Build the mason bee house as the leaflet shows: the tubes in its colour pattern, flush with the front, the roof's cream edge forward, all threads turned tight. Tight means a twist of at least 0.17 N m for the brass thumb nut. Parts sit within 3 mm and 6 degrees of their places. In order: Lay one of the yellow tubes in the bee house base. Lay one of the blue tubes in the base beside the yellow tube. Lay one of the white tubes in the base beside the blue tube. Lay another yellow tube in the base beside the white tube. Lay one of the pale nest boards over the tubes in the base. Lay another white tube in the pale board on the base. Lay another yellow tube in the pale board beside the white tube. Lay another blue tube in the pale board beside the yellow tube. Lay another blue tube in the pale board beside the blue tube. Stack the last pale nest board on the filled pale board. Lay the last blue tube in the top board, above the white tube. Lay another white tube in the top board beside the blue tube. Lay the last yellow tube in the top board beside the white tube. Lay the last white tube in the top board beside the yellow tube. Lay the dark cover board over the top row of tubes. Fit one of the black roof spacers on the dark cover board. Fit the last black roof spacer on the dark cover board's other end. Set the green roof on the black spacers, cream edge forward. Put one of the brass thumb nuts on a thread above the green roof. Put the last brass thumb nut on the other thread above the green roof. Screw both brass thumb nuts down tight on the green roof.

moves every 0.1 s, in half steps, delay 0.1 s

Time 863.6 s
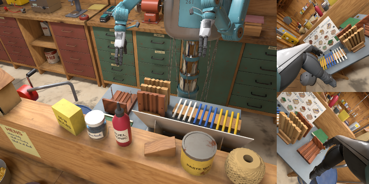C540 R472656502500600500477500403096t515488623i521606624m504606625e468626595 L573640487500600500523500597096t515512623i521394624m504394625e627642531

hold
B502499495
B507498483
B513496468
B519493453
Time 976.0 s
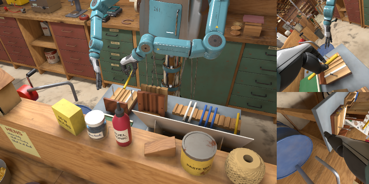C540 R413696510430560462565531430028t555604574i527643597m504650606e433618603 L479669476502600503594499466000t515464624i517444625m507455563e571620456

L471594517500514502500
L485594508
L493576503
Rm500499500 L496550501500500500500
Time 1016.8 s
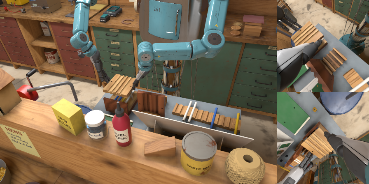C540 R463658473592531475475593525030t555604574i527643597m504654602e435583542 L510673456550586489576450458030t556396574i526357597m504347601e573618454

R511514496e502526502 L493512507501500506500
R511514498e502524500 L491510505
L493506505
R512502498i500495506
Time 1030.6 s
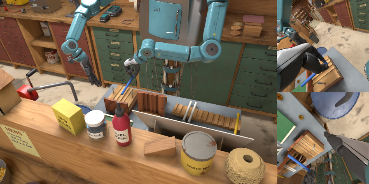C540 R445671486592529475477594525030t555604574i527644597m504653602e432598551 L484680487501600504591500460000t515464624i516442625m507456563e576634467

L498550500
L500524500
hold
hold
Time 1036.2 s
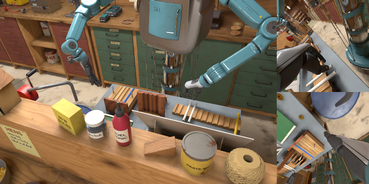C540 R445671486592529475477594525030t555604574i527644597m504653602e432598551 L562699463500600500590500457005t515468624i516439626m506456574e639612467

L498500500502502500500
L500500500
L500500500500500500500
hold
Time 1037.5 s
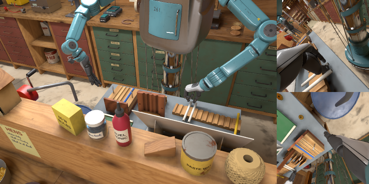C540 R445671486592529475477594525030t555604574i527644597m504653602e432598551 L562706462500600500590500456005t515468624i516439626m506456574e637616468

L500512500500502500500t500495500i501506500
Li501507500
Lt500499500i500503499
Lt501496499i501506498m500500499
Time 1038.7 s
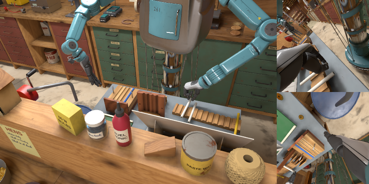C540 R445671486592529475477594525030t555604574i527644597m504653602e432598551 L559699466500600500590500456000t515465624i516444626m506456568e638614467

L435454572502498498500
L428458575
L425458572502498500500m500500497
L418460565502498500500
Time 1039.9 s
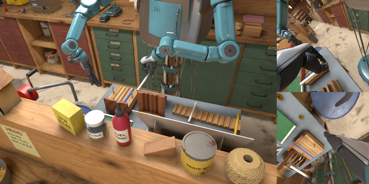C540 R445671486592529475477594525030t555604574i527644597m504653602e432598551 L500674491501600503591500459000t515465624i516444626m507455562e591636467

L392490492502498500500
L408522493
L434556495
L464568496
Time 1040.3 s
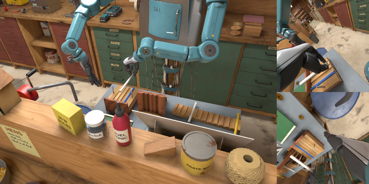C540 R445671486592529475477594525030t555604574i527644597m504653602e432598551 L481678489502600504591500460000t515465624i516443626m507455562e572635470

L486558498
L498536500
L500516500
hold
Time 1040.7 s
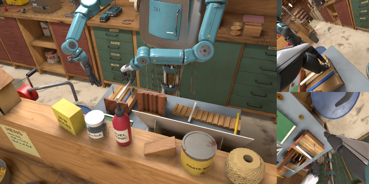C540 R445671486592529475477594525030t555604574i527644597m504653602e432598551 L479687489501600504592500460000t515464624i516443626m507455562e571637473

hold
hold
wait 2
L497510493505496497500
L496520489509494495500
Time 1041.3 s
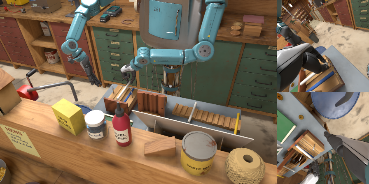C540 R445671486592529475477594525030t555604574i527644597m504653602e432598551 L479688488502600505592500461000t515464624i516443626m507455562e570637473

L494524489511496496500
L495524491509498495500
L497522493
L498518498
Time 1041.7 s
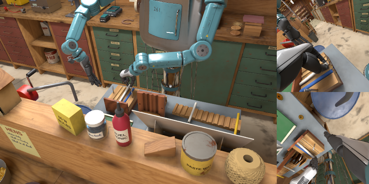C540 R445671486592529475477594525030t555604574i527644597m504653602e432598551 L478693487505599511593500463000t515464624i516443626m507455562e568637474

L500512500
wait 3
Lt501494498i501506498
Lt500501500i500501500
Li500499500
Lt500501500i500498500
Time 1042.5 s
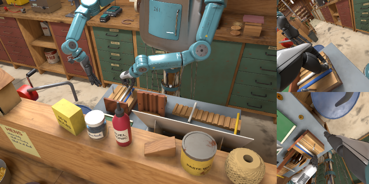C540 R445671486592529475477594525030t555604574i527644597m504653602e432598551 L478694487505599511593500463003t515466624i516442626m507455562e568637475

Lt500502500i500498500
Lt500503500i499497500
Lt500504500i499496500
Lt500502500i499496499m500501504
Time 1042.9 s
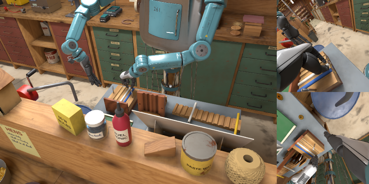C540 R445671486592529475477594525030t555604574i527644597m504653602e432598551 L478694487505599511593500463006t515469624i515440626m507455562e568637475

hold
Lm500501503
Li500499500m500500502
Lm500500501
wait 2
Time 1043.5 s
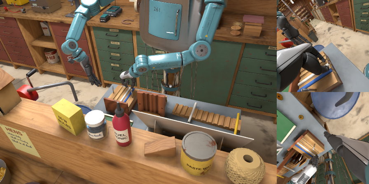C540 R445671486592529475477594525030t555604574i527644597m504653602e432598551 L478694487505599511593500463008t515469624i515437625m507456567e568637475

L500480500t500498500i500503500m500500507
L507464497t501494498i501507498m500500506
L537468484t501489497i502511497m500500501
L573484474t500500501i500499500m499500502
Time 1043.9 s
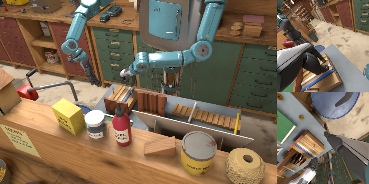C540 R445671486592529475477594525030t555604574i527644597m504653602e432598551 L481689485505599511593500463000t516464623i516443624m507456572e571637472

L595498465498502500500
L604506463i499494502
L606510461498502502500t500502500m500500502
L606510463
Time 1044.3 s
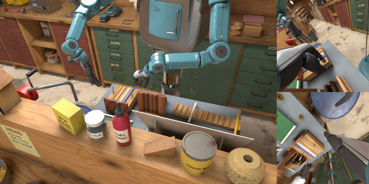C540 R445671486592529475477594525030t555604574i527644597m504653602e432598551 L503689478504600509592500462005t515467625i516439625m506456574e593636467

L606510461498502500500
L606510461498502500500
L606510461
L606510461498502500500
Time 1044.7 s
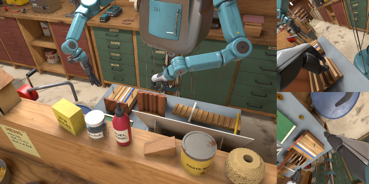C540 R445671486592529475477594525030t555604574i527644597m504653602e432598551 L526691469503600507592500461005t515467624i516439626m506456574e614631466

L606510461498502502500
L606510461498502502500
L606512461
L606512461498502500500
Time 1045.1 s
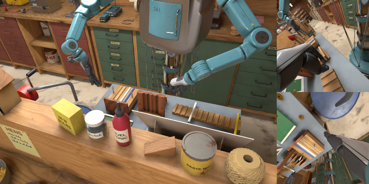C540 R445671486592529475477594525030t555604574i527644597m504653602e432598551 L548693461502600506592500460005t515467624i516439626m506456574e631620466

L606510461
L606510461498502500500
L606510463498502502500
L606510463498502502500
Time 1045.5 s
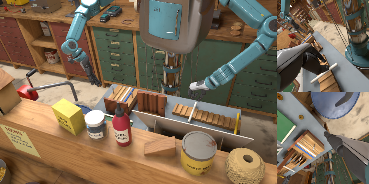C540 R445671486592529475477594525030t555604574i527644597m504653602e432598551 L571695453501600504591500459005t515467624i516439626m506456574e642609468

L606510461e526456502
L606510461498502500500
L606510461496502499500
L606510463
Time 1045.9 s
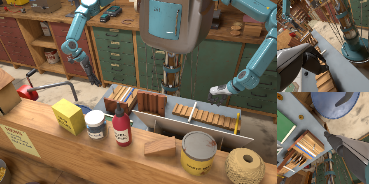C540 R445671486592529475477594525030t555604574i527644597m504653602e432598551 L594697444501600502591500458005t515467624i516439626m506456574e647601469

L602510462498502502500
L593510467498502502500
L571508476498502500500
L547504484
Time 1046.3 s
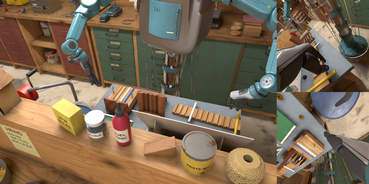C540 R445671486592529475477594525030t555604574i527644597m504653602e432598551 L613699437499600501590501457005t515467624i516439626m506456574e648602471

L524502492
hold
hold
hold
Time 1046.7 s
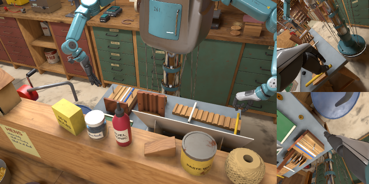C540 R445671486592529475477594525030t555604574i527644597m504653602e432598551 L616699436500600501590500457005t515467624i516439626m506456574e648603471

hold
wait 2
L500512498
L502524498
L502528500
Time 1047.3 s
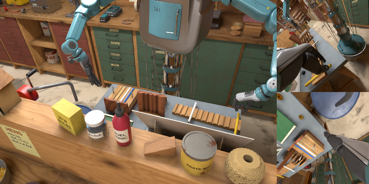C540 R445671486592529475477594525030t555604574i527644597m504653602e432598551 L617702436500600501590500457005t515467624i516439626m506456574e647605471

L500526502
L500524502
L500520502t500497500i500503500
L500512500500502500500t500495500i500505500
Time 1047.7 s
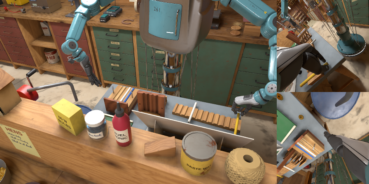C540 R445671486592529475477594525030t555604574i527644597m504653602e432598551 L617707436500600501590500457004t515467624i516439626m506456574e645610472

L500504498i500505500
Lt500499500i500503500
Lt500496499i501505498m500500499
Lt501492497i502510496m500500497
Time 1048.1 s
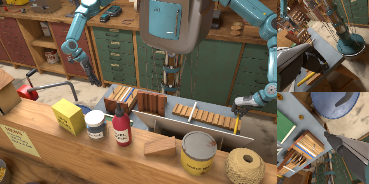C540 R445671486592529475477594525030t555604574i527644597m504653602e432598551 L617708436500600501590500456001t515465625i516442626m506456574e644611472

Lt501488496i502512495
Lm500500497
L500490500t501488496m500500497
L500472500i502510497m500500497
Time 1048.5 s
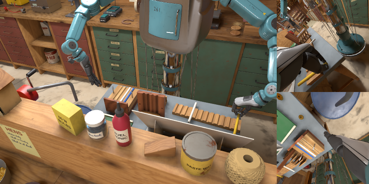C540 R445671486592529475477594525030t555604574i527644597m504653602e432598551 L617707436500600501590500456000t515464624i516443625m506456571e644610472

L486458512m500500497
L458456533
L434462552i502512496m500500497
L420468564
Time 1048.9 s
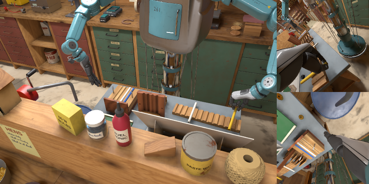C540 R445671486592529475477594525030t555604574i527644597m504653602e432598551 L609698442501600500590500456000t515464624i517443626m506456568e650599471

L413474568
L413476568502498500500t502489497m500500497
L413476568
L412474566
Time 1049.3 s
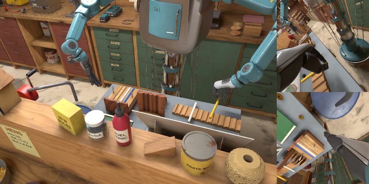C540 R445671486592529475477594525030t555604574i527644597m504653602e432598551 L590693457501600501590499457000t515464624i517443626m506456564e650592469

L408476564i501511496m500499498
L406476561e488534498
L405476557502498500500e482546497
L404476553
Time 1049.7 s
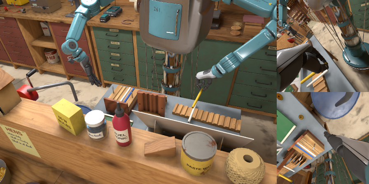C540 R445671486592529475477594525030t555604574i527644597m504653602e432598551 L570687470501600501590500457000t515464624i517443626m506455563e648599469

L403476548502498500500
L399476544
L396476537
L393476533500498500500
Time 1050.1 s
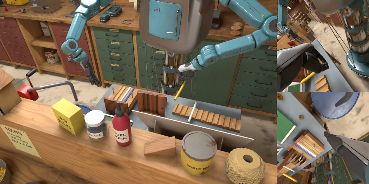C540 R445671486592529475477594525030t555604574i527644597m504653602e432598551 L549682480501600502590500457000t515464624i516443626m506455563e638617470

L394478529
L392478524t503488496
L391478518502498500500
L390478516
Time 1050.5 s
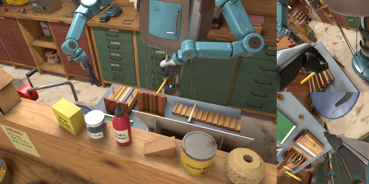C540 R445671486592529475477594525030t555604574i527644597m504653602e432598551 L525678485501600503591500459000t516464624i516443626m506455563e617633469

L390480514
L390480512
L390478512
L390478512500498500500
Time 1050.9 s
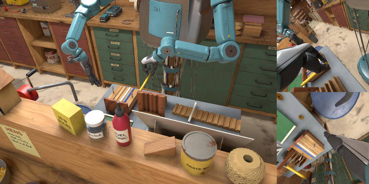C540 R445671486592529475477594525030t555604574i527644597m504653602e432598551 L502673488502600503591500459000t516464624i516443626m506455563e592638469

L390486514
L392502512
L407528511
L434560507
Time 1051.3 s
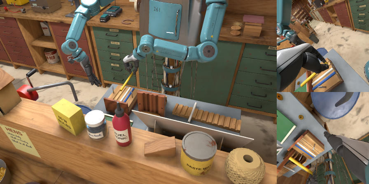C540 R445671486592529475477594525030t555604574i527644597m504653602e432598551 L479674490502600503591499459000t516464624i516443626m506455563e570636473

L463572504
L486560502500498502500
L496538499
L500518500
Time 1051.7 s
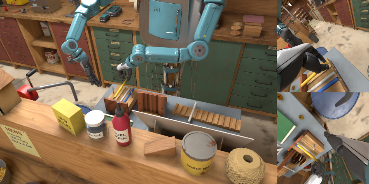C540 R445671486592529475477594525030t555604574i527644597m504653602e432598551 L474686491502600503592500460000t516464624i516443626m506455563e565638477

hold
hold
hold
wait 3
L499510494
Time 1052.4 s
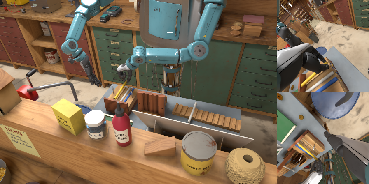C540 R445671486592529475477594525030t555604574i527644597m504653602e432598551 L474687491502600503592500460000t516464624i516443626m506455563e566638477

L498520489502500500500
L495524491
L497524493502500498500
L499522496
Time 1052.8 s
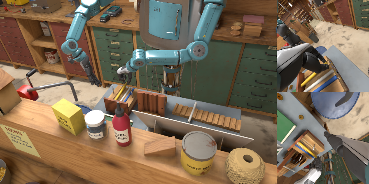C540 R445671486592529475477594525030t555604574i527644597m504653602e432598551 L473691489502600504592500460000t516464624i516443626m506455563e564638478

L498518498
L500512500
L500504500
hold
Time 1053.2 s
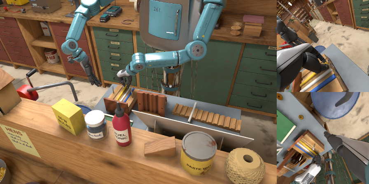C540 R445671486592529475477594525030t555604574i527644597m504653602e432598551 L473694489502600505592500460000t516464624i516443626m506455563e564638479

hold
Lt500494498i500506498
Lt501500500i500501500
Lt500501500i500499500
Lt500501500i500498500
Lt500502500i500498500
Lt500503500i500497500
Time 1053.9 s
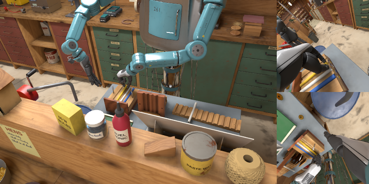C540 R445671486592529475477594525030t555604574i527644597m504653602e432598551 L473694489502600505592500460003t516466625i516441626m506455563e564638479

hold
Lm500501504
Lm500501505
hold
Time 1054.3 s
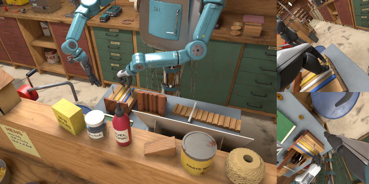C540 R445671486592529475477594525030t555604574i527644597m504653602e432598551 L473694489502600505592500460006t516468624i516438626m506456564e564638479

hold
Lt500502500
hold
hold
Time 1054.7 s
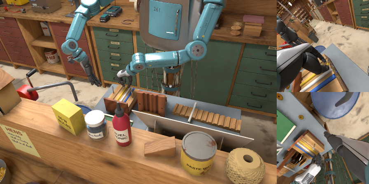C540 R445671486592529475477594525030t555604574i527644597m504653602e432598551 L473694489502600505592500460006t516468624i516438626m506456567e564638479

L500484500t500501500
L505468497
L531468485t500499500m500500502
L559480474
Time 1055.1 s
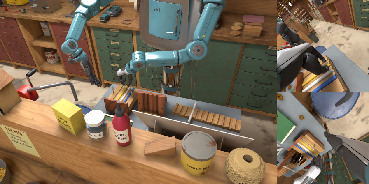C540 R445671486592529475477594525030t555604574i527644597m504653602e432598551 L474689488502600505592500460007t516469624i516438626m506456567e567638476

L581494465t499499500m500500502
L592502459500502500500i499501499m500500502
L596508458498502500500m500500502
L594510457m500500502
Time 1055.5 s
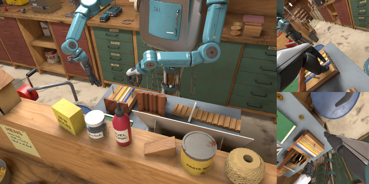C540 R445671486592529475477594525030t555604574i527644597m504653602e432598551 L492688480502600504591500460006t515468624i516439625m506456570e586639471

L594510457m500500502
L594510457500502500500m500500502
L594510457m500500502
L596510458m500500502
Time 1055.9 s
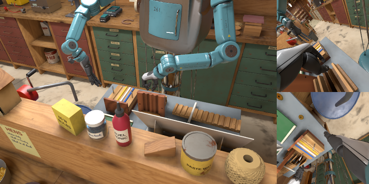C540 R445671486592529475477594525030t555604574i527644597m504653602e432598551 L512690471501600503591500459006t515468624i515439625m506456572e605636468

L596510461500500500500
L597512464
L598514470498502500500
L601516477
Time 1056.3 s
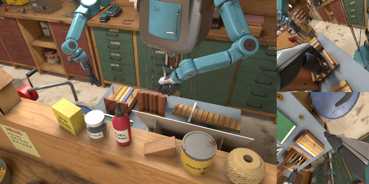C540 R445671486592529475477594525030t555604574i527644597m504653602e432598551 L533693463501600503591500459006t515468624i515439625m507456574e623628468

L600518483498502500500
L602520487
L597520492498502502500
L586518496
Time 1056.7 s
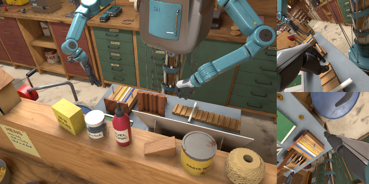C540 R445671486592529475477594525030t555604574i527644597m504653602e432598551 L555696459501600501591500458006t515468624i515439625m507456574e637618470

L565516501
L544510501
L522506502500502500500
hold
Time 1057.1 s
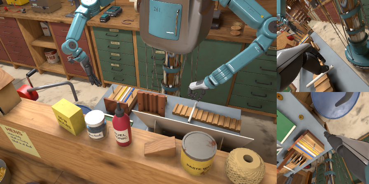C540 R445671486592529475477594525030t555604574i527644597m504653602e432598551 L568699459500600500590500457006t515468624i515439625m507456574e643613471

hold
hold
hold
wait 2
L500512502
